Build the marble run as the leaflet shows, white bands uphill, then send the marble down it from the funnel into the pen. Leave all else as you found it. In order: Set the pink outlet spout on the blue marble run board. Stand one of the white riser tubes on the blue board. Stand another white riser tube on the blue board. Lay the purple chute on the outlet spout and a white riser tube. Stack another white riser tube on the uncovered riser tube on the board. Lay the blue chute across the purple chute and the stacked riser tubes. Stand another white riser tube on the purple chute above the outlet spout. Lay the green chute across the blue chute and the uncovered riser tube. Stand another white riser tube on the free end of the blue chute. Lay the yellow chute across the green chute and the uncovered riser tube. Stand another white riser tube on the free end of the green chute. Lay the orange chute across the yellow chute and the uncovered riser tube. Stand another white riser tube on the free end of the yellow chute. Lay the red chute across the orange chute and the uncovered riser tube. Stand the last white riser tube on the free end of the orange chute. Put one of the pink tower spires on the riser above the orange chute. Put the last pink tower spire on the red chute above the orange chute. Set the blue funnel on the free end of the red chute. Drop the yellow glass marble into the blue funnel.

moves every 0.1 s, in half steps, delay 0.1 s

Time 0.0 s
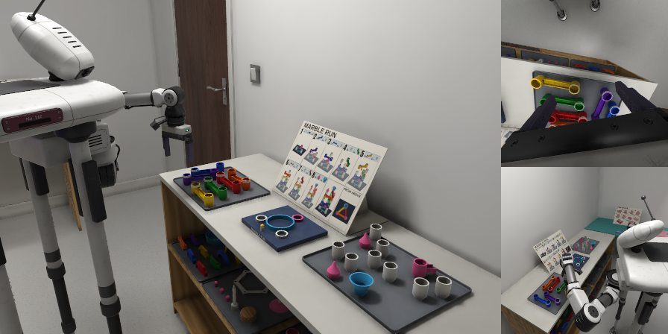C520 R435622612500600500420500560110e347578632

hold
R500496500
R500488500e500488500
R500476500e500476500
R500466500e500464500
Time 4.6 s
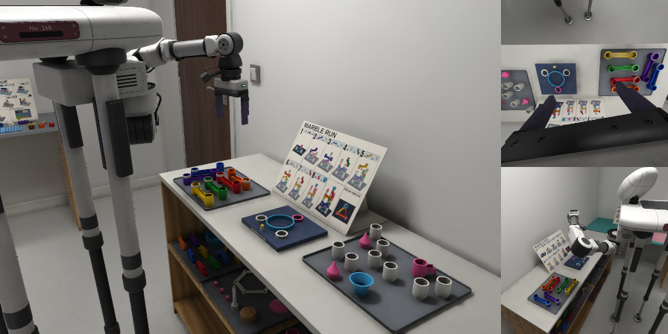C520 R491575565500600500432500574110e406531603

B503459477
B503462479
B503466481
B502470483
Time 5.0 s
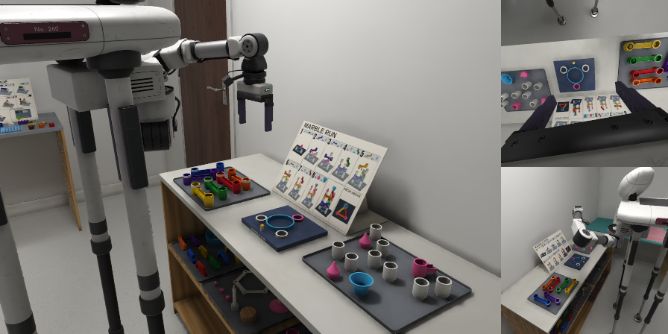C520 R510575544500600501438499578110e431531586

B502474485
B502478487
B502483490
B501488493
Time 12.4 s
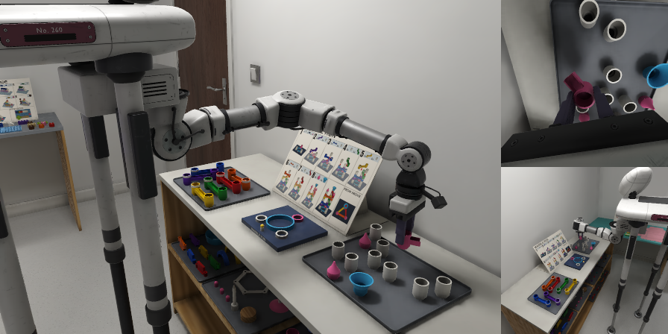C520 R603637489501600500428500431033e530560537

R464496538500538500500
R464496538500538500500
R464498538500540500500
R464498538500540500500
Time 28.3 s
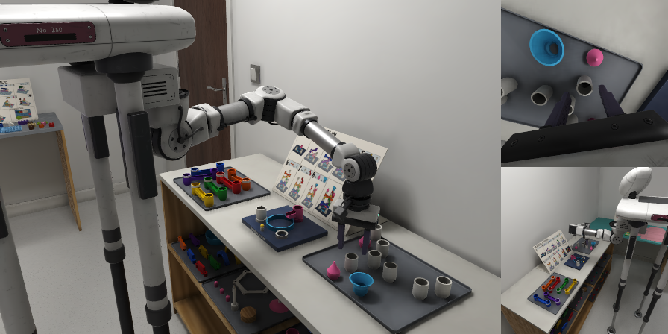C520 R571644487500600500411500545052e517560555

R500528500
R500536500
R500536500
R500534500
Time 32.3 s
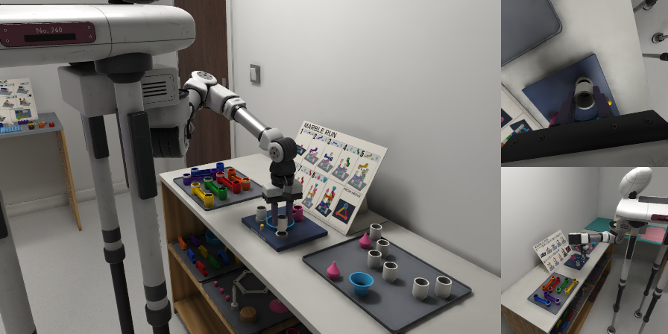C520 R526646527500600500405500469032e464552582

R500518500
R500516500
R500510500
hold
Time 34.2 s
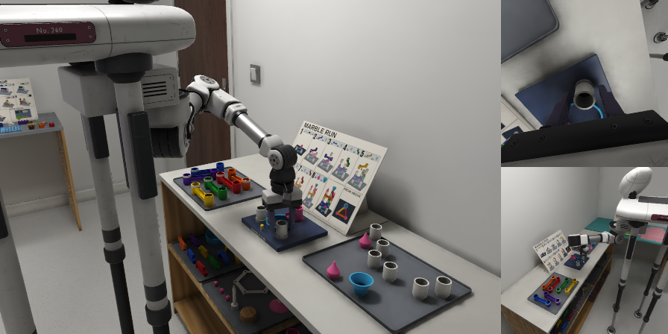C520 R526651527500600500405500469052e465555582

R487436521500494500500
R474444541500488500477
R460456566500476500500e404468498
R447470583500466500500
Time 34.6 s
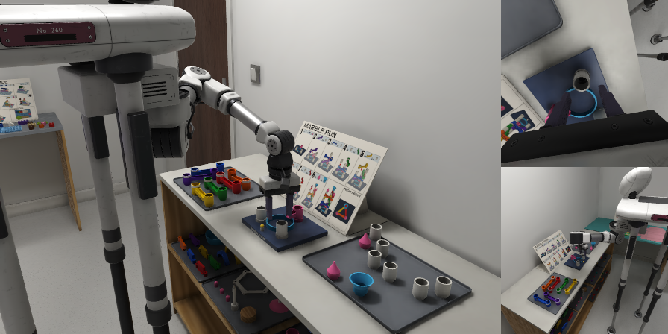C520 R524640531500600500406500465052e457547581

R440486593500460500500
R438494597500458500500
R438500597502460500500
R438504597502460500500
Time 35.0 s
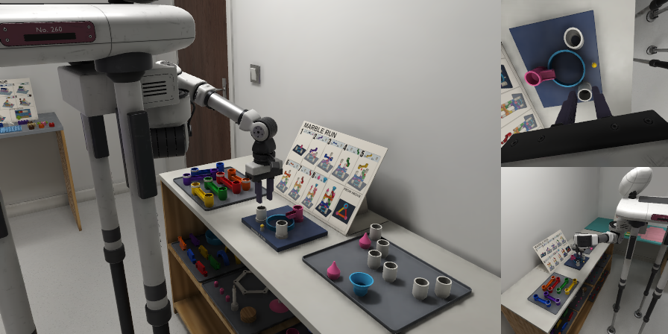C520 R512635549500600500419500442029e433543579

R438506597500460500500
R438506597500460500500
R438506597500460502500
R438506597500460502500
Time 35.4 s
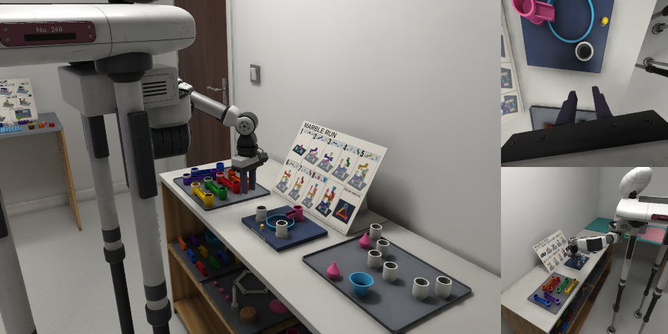C520 R499636569500600500439500421029e416542573

R438506597500460500500
R438506595502460500500
R438506595502460500500
R440506597502460500500
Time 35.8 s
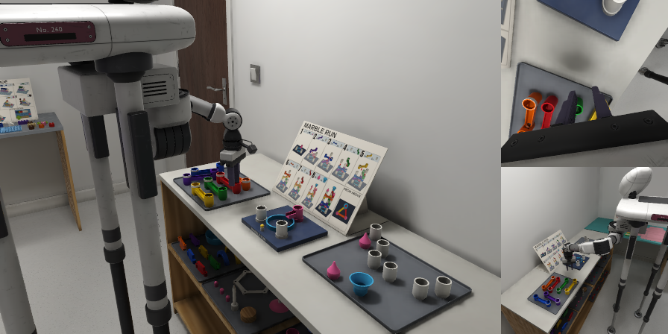C520 R486637589500600500464500407029e406542568

R440508597500460500500
R438508595500460500500
R438508595500460500500
R438506597502460502500
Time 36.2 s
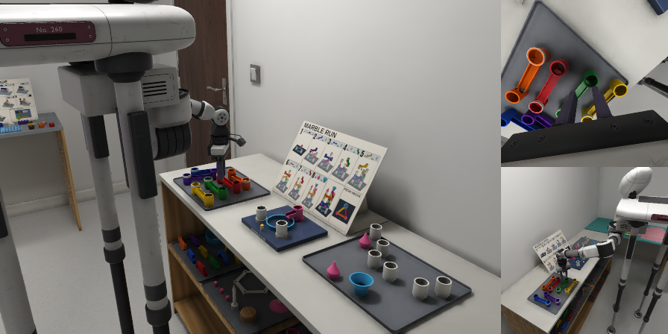C520 R473639609500600500492500400029e401545566

R438508597500460502500
R438508595500460500500
R438512595502460500500
R443514589502462500500
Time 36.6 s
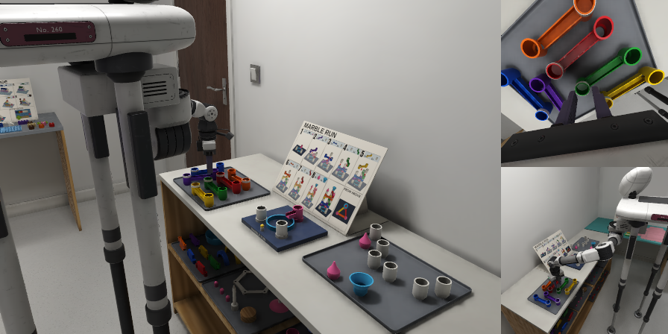C520 R460640628500600499521499402029e402550567

R454516573502470500500
R467518552502480500500
R484512527502490502500
hold
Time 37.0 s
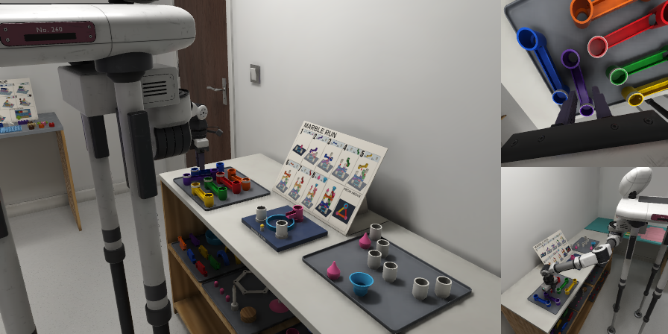C520 R450643644501600500542500409029e405556570

hold
R500500500500500500500
hold
hold
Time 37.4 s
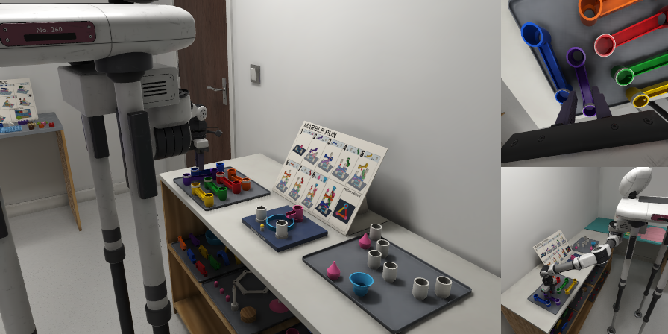C520 R450644645500600500543500410029e406556571

R502516500
R504534502
R504544502
R502544500
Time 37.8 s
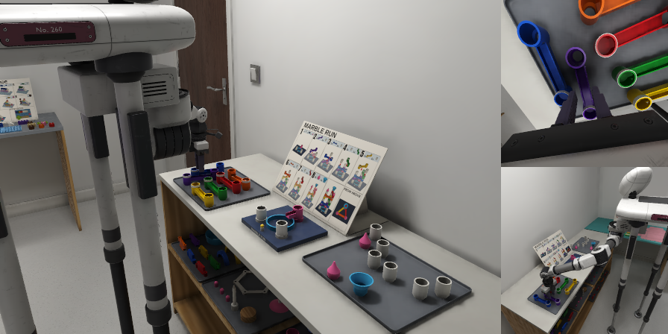C520 R450647645500600500544500410029e407558571

R500540500
R500536500
R500522500
hold
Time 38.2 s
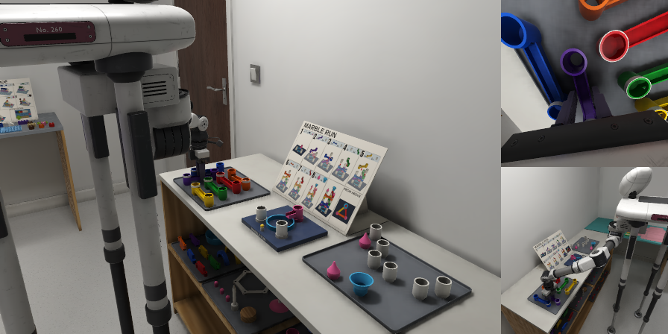C520 R450655645500600500543500410029e408563572

hold
R500500500500500500488
hold
hold
hold
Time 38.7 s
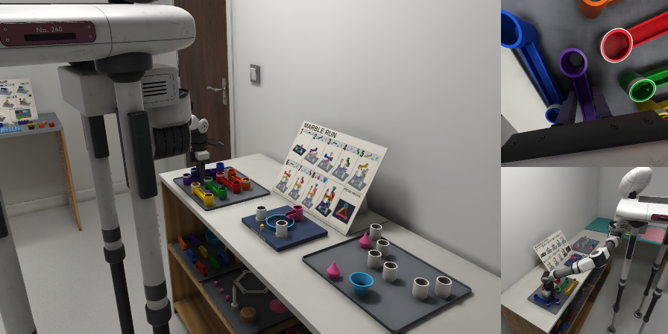C520 R450657645500600500543500410029e408564573

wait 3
R500500500500500500494
hold
hold
R500472498
R504444496
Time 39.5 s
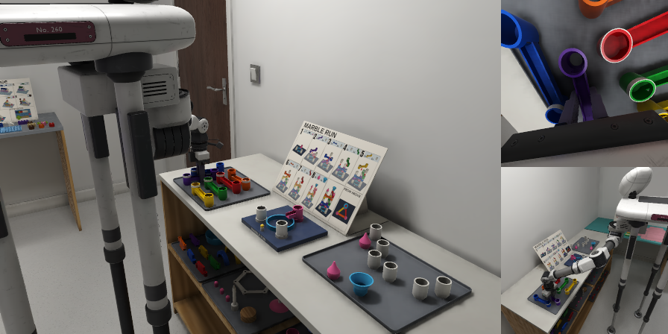C520 R450656645500600500543500410021e408564573

R515424481500502500500
R530426462500504500500
R550438439500508500500
R563454422500510500500
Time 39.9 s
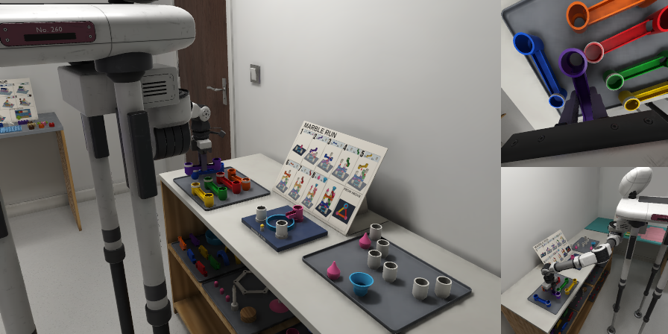C520 R455642640500600501542501409021e405555570

R571470412498512498500e491468487
R573480410498512498500
R573490410498512500500
R575494410500514500500
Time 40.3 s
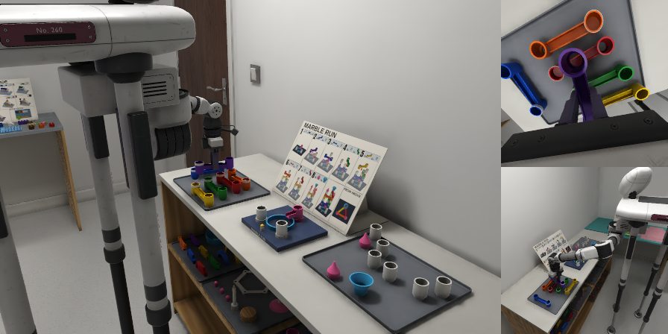C520 R471636619500600501533501406021e404545567

R575496410500514500500
R575498410498512500500
R575498410498512500500
R574498408500512500500
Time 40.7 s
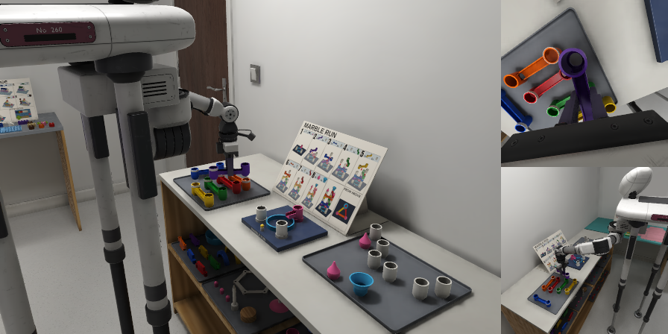C520 R485635603500600501525501403021e408542569

R574496408500512500500
R574496408500512498500
R575496410498512498500
R573498410498514500500
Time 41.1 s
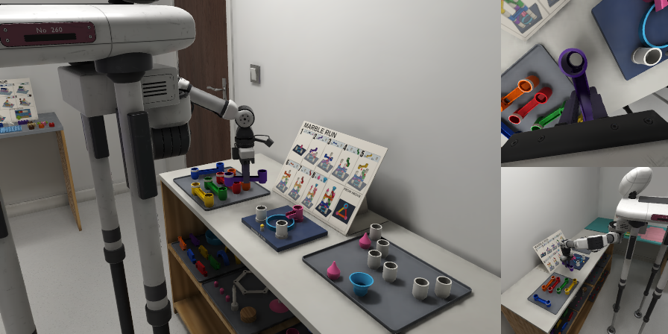C520 R500635584500600501517501401021e417539572

R573498410500514500500
R573500410500512500500
R573502410500512500500
R569506416500512500500
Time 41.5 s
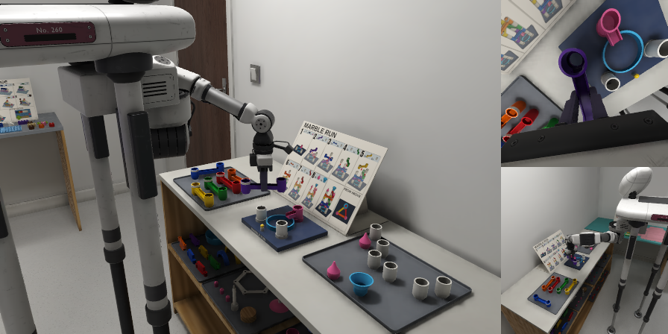C520 R515635566500600501508501400021e431539577

R556510431500510500500
R539512452498506500500
R519508475
R506504492
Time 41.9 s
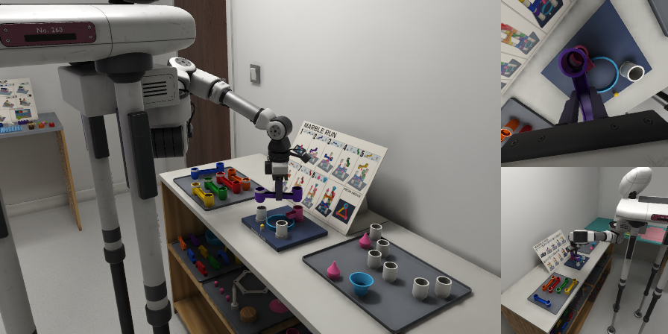C520 R526637553500600501501501400021e447541580

hold
R500500500
R500502500
R500514500
R500526500
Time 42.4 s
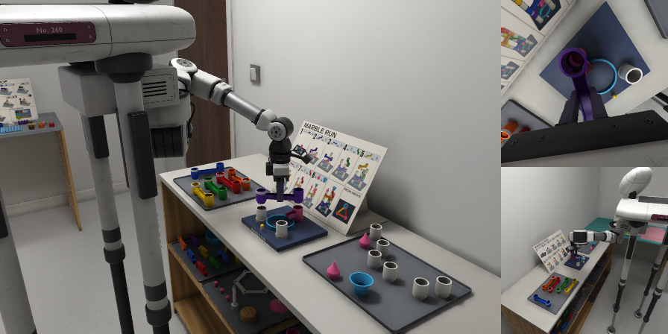C520 R526637553500600500501500400021e448541580

R500526500
R500520500
R500518500
R500516500
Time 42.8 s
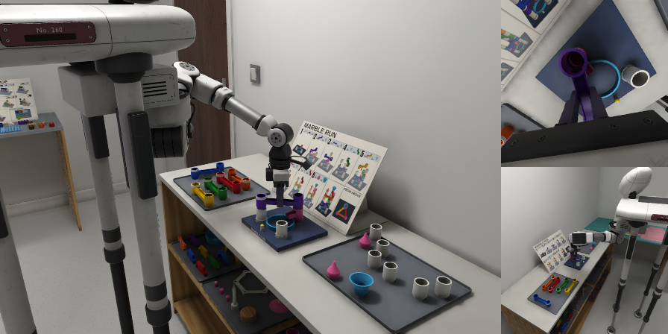C520 R526642553500600500501500400021e450544581

R500510500
hold
hold
R500502500500500500519
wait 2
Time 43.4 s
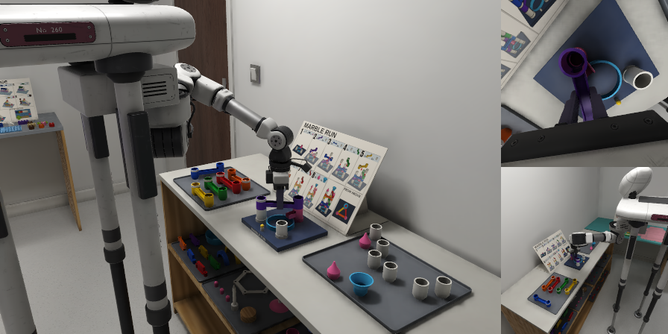C520 R526644553500600500501500400021e450545581

hold
R500500500
hold
hold
hold
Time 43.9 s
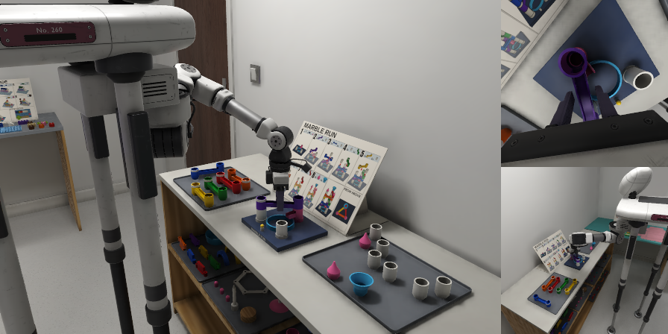C520 R526644553500600500501500400040e450546581

R500472500
R502444500500502500500
R514432495500506500500
R533438490500512500512
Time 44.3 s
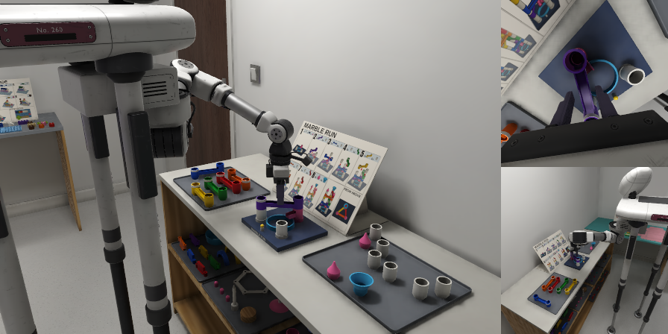C520 R526637553500600500500500400040e449542580

R565448480500522500500
R590454469500532500500
R602458462500536500500
R604458462500536500500
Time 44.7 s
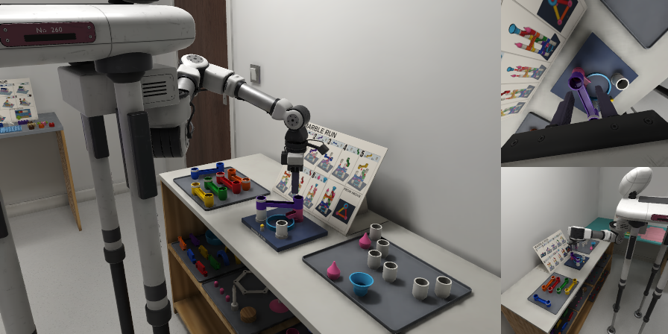C520 R541626548500600500483500401047e458538579

R604458462500536500500
R604460462500538500500
R605460460500538500500
R605460460500536500500
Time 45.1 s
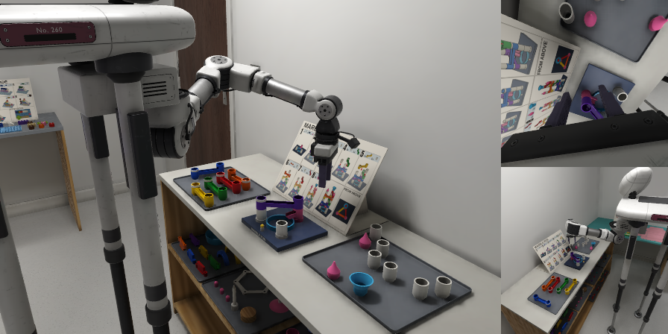C520 R562617540500600500457500409052e479539575

R605466460500536498500
R607478460500536498500
R602500462500534498500
R592528465500532500500
